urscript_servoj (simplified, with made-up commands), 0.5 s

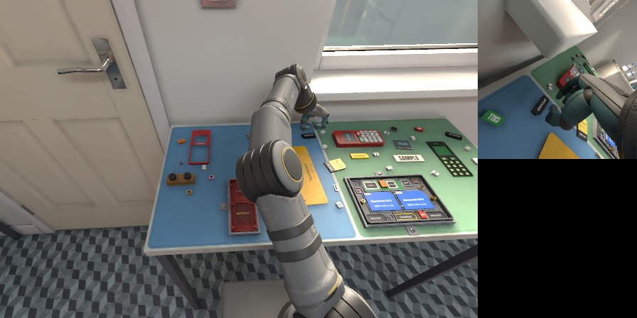R joints 146 -50 118 70 8 69 71, 569 -107 836, 0 0 -100, 10 -100 0, 7, tips 15 25 91, 15 54 92, 5 36 62. Torso joints 356. Base. Head -3 48. Camera 19 155 1326, 67 -4 -74, -5 -100 0
servoj([2.5439, -0.8654, 2.0623, 1.2170, 0.1310, 1.1981, 1.2395])
rq_move(232)
set_thumb([0.015, 0.025, 0.091])
set_index([0.015, 0.054, 0.092])
set_middle([0.005, 0.036, 0.062])
set_torso([0.356])
set_base([0.000, 0.000, 0.0000])
set_head([-0.0532, 0.8385])

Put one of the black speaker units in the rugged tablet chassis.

servoj([2.5768, -0.9158, 2.0760, 1.1636, 0.1590, 1.2004, 1.2572])
rq_move(231)
set_thumb([0.014, 0.025, 0.091])
set_middle([0.005, 0.037, 0.062])
set_head([-0.0560, 0.8386])
